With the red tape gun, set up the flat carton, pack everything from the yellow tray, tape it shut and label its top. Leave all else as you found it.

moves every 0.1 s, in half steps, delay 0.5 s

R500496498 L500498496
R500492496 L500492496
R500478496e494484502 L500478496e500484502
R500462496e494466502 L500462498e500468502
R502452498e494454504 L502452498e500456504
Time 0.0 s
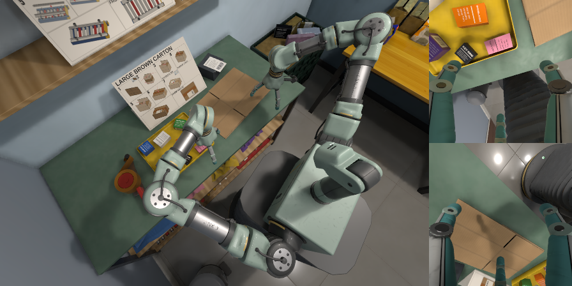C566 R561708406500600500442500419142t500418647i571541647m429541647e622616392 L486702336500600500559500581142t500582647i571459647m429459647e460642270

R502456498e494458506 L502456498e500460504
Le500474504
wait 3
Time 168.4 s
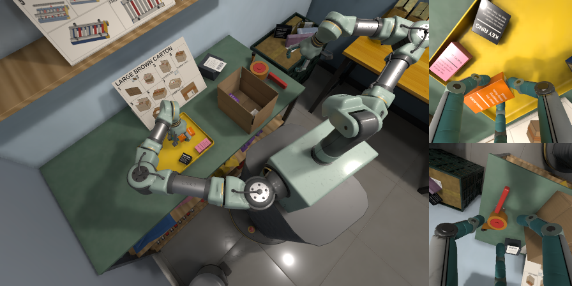C566 R592684436481594529416500446065t500460647i535520647m465520646e673634404 L452723360500600500415500448038t500523645i525486646m475486646e439660291

L622382564500490498500t500496499i481504493m520505492
L630406572500492498500i480504493m521505492
L640440583500492500500i481504493m519504493
L650466591500492500500
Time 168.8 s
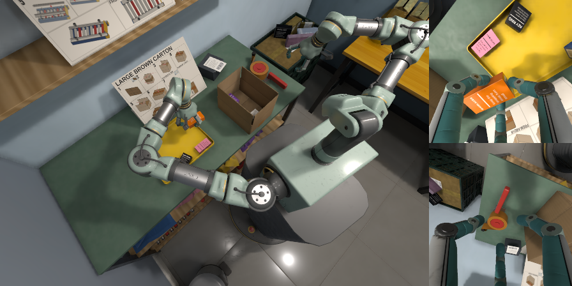C566 R593684436481594529416500446065t500460647i535520647m465520646e673634404 L467701368500600500417500444039t500524645i526486646m474486646e443648302

L656486595500490500500i481503493
L658494597500490500500t500497499
L658500595502490498500m519503493
L650508591502490498500
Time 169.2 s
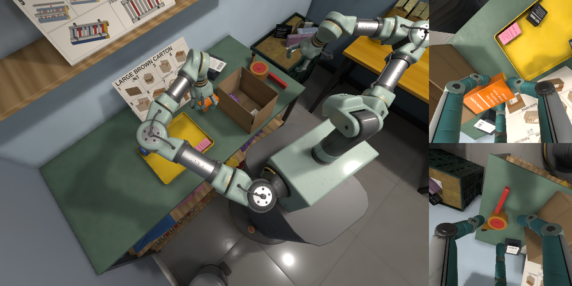C566 R593684436481594529416500446065t500460647i535520647m465520646e673633404 L485682379500600500420500440039t500523645i526486646m474486646e452635317

L624540572t500498499
L590576552m520503493
L552614532502498500500
L526640522
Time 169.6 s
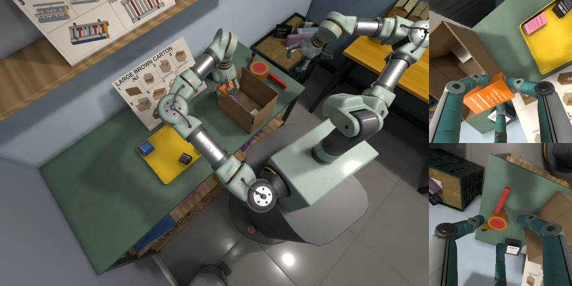C566 R593684437481594529416500446065t500460647i535520647m465520646e673633404 L509679393500600499423499436039t500523645i526485646m474486646e468632337

L512650516
L508650514t500499500
L508642510
L506636506
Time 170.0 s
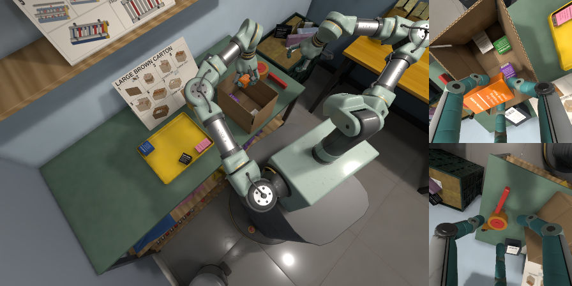C566 R593684437481594529416500446065t500460647i535520647m465520646e673633404 L529683406500600499426500433039t500523645i526485646m474486646e486635352

L504624500
L500614498t500498499i480502493
L500592496
L500568498
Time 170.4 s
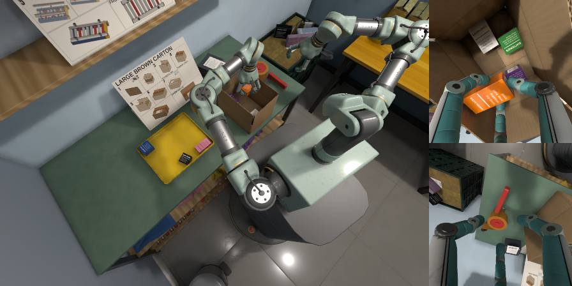C566 R592684436481594529416500446065t500460647i535520647m465520646e672633404 L532705410500600500426500432040t500523645i526485646m474485646e487649356

L500540498
hold
hold
hold
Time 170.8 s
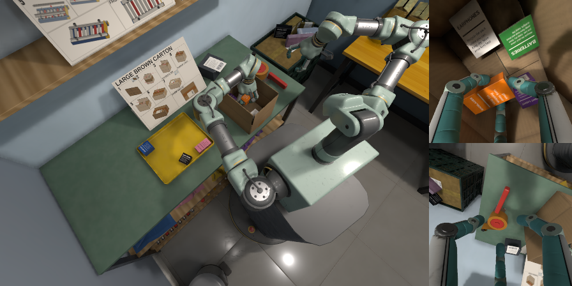C566 R593684436481594529416500446065t500460647i535520647m465520646e673633404 L533725411500600500426500432040t500524645i526486646m474485646e487663358

hold
hold
Lt500499500i490502497m510502497
Lt500501500i499500500m501500500
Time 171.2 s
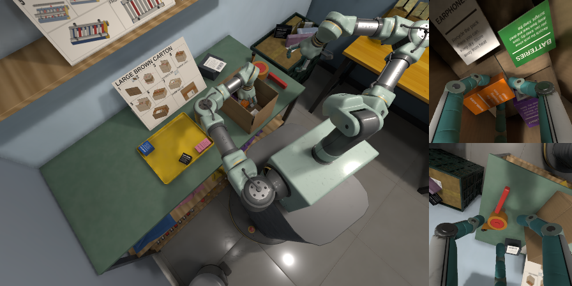C566 R593684437481594529416500446065t500460647i535520647m465520646e673633404 L533734411500600500426500433040t500524645i526486646m474485646e487669358

Lt500502500i501499500m499499500
Lt500503500i502498500m498498500
Lt500504500i503497500m497498500
Lt500508501i505496500m496497500
Lt500508501i504496500m496497500
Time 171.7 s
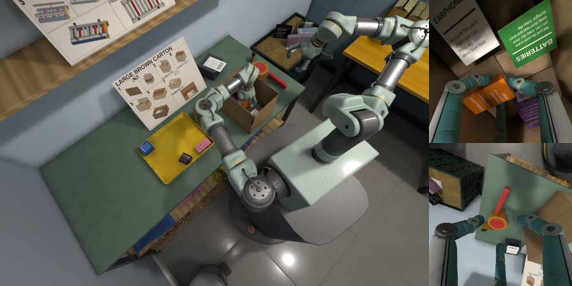C566 R593684437481594529416500446065t500460647i535520647m465520646e673633404 L533735411500600500426500433040t500524645i526486646m474485646e487670358

Li501498500m498498500
Lt500504500
Lt500502500
hold
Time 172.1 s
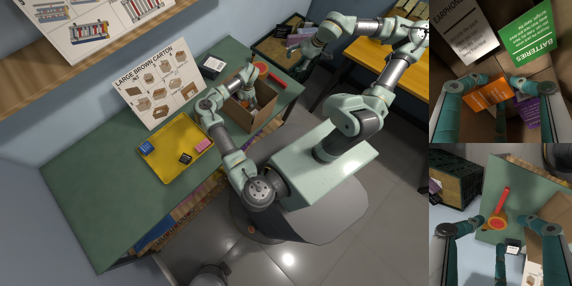C566 R593684437481594529416500446065t500460647i535520647m465520646e673633404 L533735411500600500426500432048t500528645i529484646m471484646e487670358

hold
hold
hold
L498498496
hold
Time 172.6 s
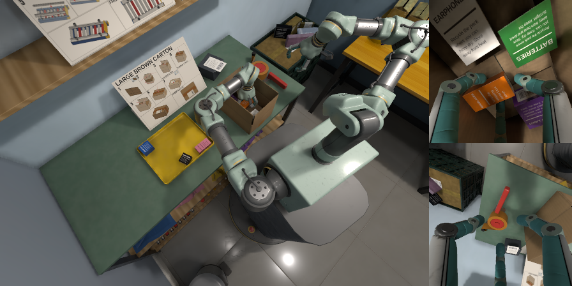C566 R593684437481594529416500446065t500460647i535520647m465520646e673633404 L533735411500600500426500432057t500536646i531482646m468481646e487670358

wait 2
L500464496
L500426496
L498380498
L498348496
L500328496
L500318496
L500316496
L500324496e532388488
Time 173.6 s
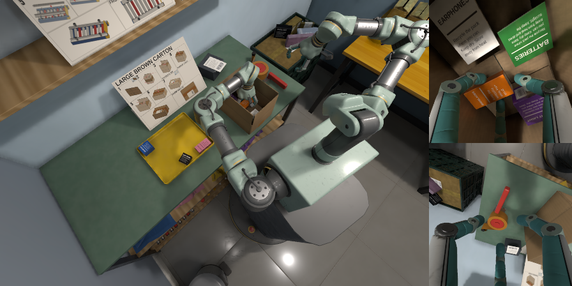C566 R593684437481594529416500446065t500460647i535520647m465520646e673633404 L533731411500600500426500432057t500536646i531482646m468481646e487667357

L500368496
L502422496
hold
hold
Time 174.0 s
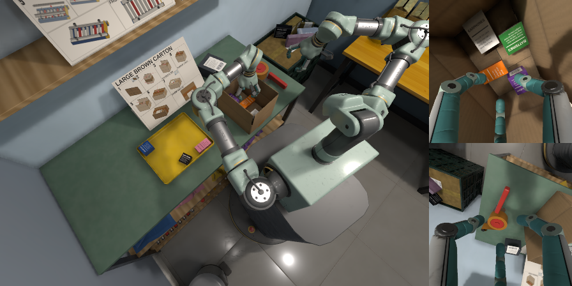C566 R593684436481594529416500446065t500460647i535520647m465520646e673633404 L533707411500600500426500432057t500536646i531482646m468481646e487651357

hold
hold
Lt500511501i496502501m504503501
Lt500512501i497502501m503502501
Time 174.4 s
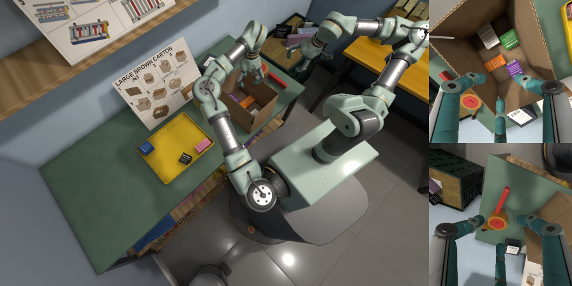C566 R593684436481594529416500446065t500460647i535520647m465520646e672633404 L533685411500600500426500432057t500536646i531482646m468481646e491636355

Lt500512501i497502501m504502501
Lt500512500i496503501m505503500
Lt500512499i495503500m505503500
Lt500512499i495503500m505503500
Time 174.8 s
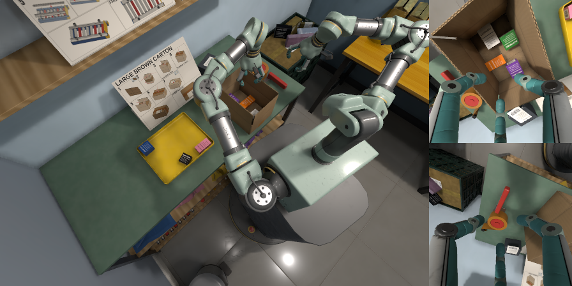C566 R593684437481594529416500446065t500460647i535520647m465520646e672633404 L533684411500600500426500432057t500536646i531482646m468482646e491635355

Lt500509499i494503499m506503499
Lt500506500i495503499m505503499
hold
hold
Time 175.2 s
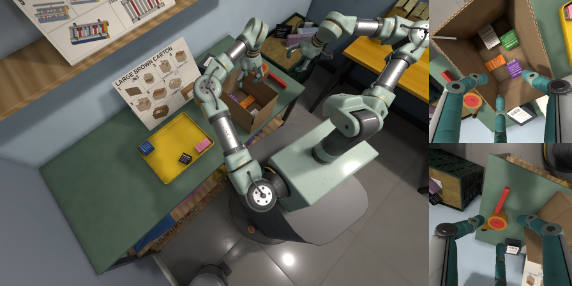C566 R593684436481594529416500446065t500460647i535520647m465520646e673633404 L533684411500600500426500432061t500552647i527484647m473485647e491635355

L462496462498494498500t500501500
L426496426496490496500
L392496394496486496500
L378498380496486494500
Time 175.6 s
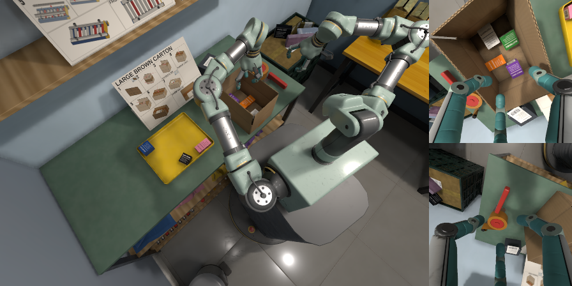C566 R593684437481594529416500446065t500460647i535520647m465520646e673633404 L533684411500600500426500432059t500563646i521488647m479488647e491635355

L376498376496486494500
L378498376494484494500
L380500376494484496500
L380502378492484496500
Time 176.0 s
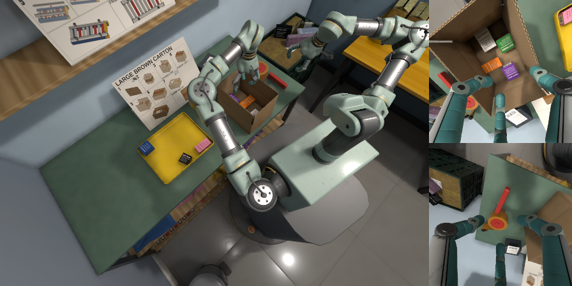C566 R593684437480594529416499446065t500460647i535520647m465520646e672633404 L528684406501600499428500430058t500565646i520488646m480489646e486636352

L382516382494486494500
L386534386494486494500
L392560394494486494500
L398582400494484494500
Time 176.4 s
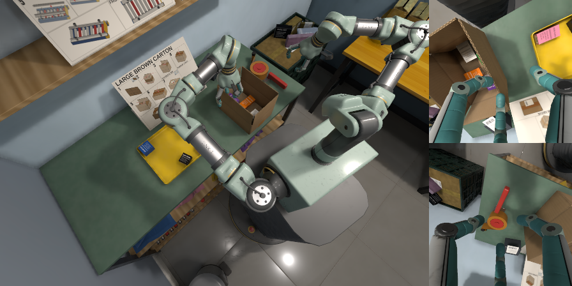C566 R592684436481594529416500446065t500460647i535520647m465520646e673634404 L509684387504600498434501425058t500565646i520489646m480489646e465637337

L402596404494484494500
L404604406494484494500
L404606408496486496500
L404608408496486496500
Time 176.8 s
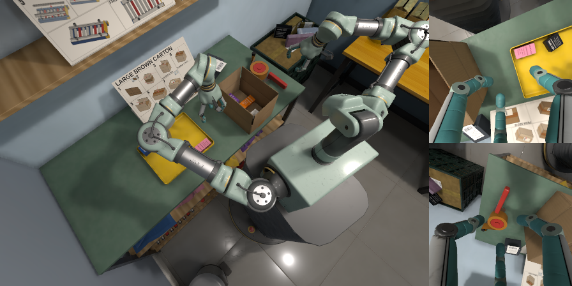C566 R593684436480594529416499446065t500460647i535520647m465520646e673634404 L491687370508600495440501420058t500565646i520489646m480489646e450641317

L404608408496486494500
L408602412496486494500
L432574434498488496500
L460544460
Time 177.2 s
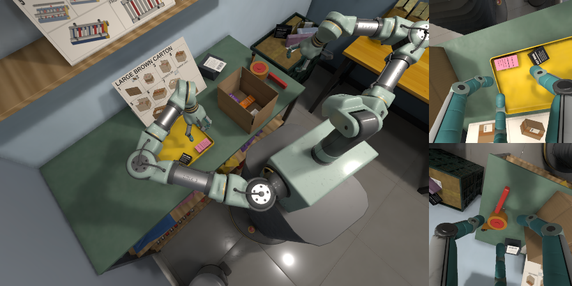C566 R593684436481594529416500446065t500460647i535520647m465520646e673634404 L476702355511599493447500415058t500565646i520489646m480489646e441651298

L486516482
hold
hold
hold
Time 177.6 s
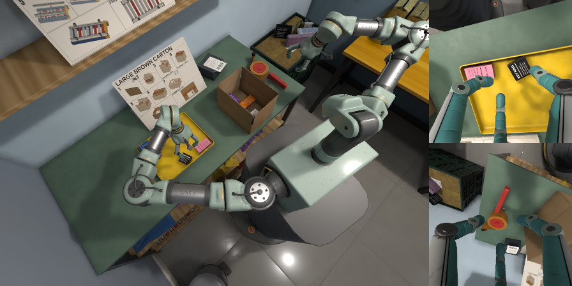C566 R592684436481594529416500446065t500460647i535520647m465520646e673634404 L461718342515599492453500411058t500565646i520489646m480489646e438661279

hold
hold
hold
L502498500
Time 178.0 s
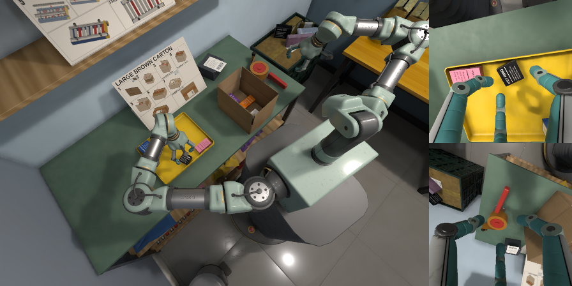C566 R592684436481594529416500446065t500460647i535520647m465520646e673634404 L458722339516598492455500410058t500565646i520489646m480489646e438663273

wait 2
L500526502
L500550504500502500500
L500564504
L500560502
L500550500
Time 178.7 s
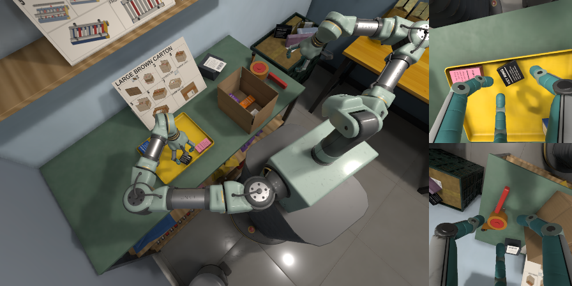C566 R592684436481594529416500446065t500460647i535520647m465520646e673634404 L458722339516598492456500410058t500565646i520489646m480489646e438663273

L500542498
L502528498
hold
hold
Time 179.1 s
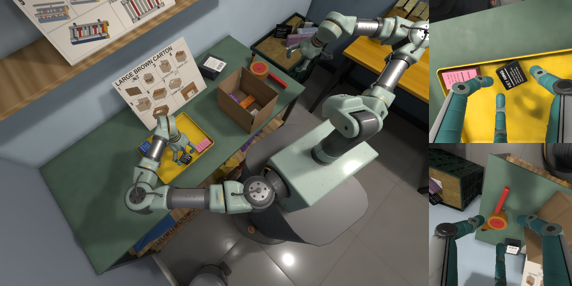C566 R592684436481594529416500446065t500460647i535520647m465520646e673634404 L458729339516598492455500411058t500565646i520489646m480489646e438666274

hold
hold
Lt500486501i496502501m504502501
hold
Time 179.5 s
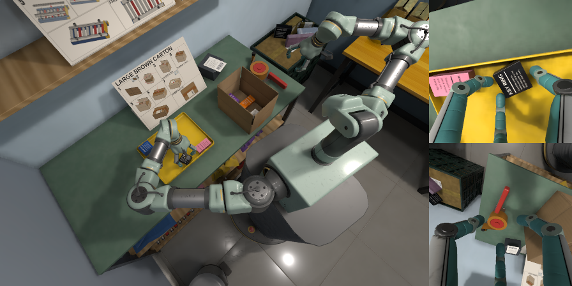C566 R592684436481594529416500446065t500460647i535520647m465520646e673634404 L458735339516598492455500411058t500565646i520489646m480489646e438669275

Lt500488500
Lt500493499i496502500m504502500
Lt500491499i497503501m503502501
Lt500489498m503503500
Lt500488498i498504500m503504500
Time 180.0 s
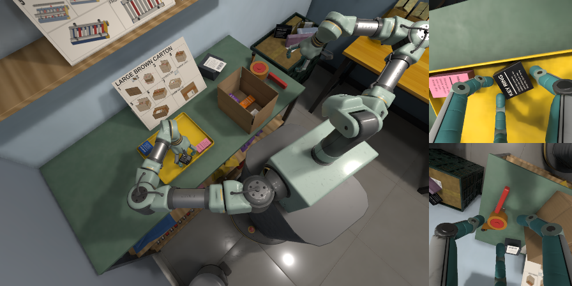C566 R592684436481594529416500446065t500460647i535520647m465520646e673634404 L458736339516598492455500411056t500562647i519489647m481489647e438670275

Lt500486498i498505500m502505500
Li499507500
Lt500487499m501504500
hold
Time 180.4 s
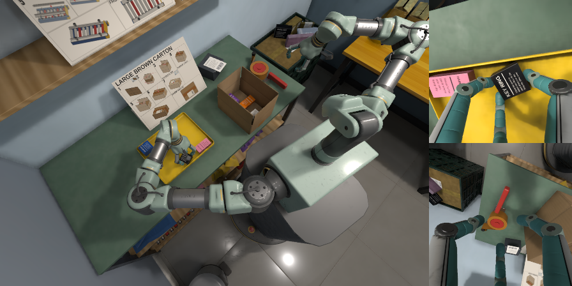C566 R592684436481594529416500446065t500460647i535520647m465520646e673634404 L458736339515598492455500411045t500552647i516489648m484490648e438669275

hold
L500468498
L504434500500504500500
L514404510500528500500t500499500
